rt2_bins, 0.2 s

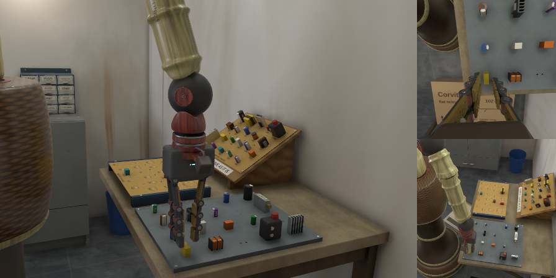R 308 -439 50, 0 0 -100, 95 -31 0, 23. Camera -152 -984 412, 67 71 -23, 73 -68 4

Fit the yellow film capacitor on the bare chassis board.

0 128 129 128 128 128 128 211
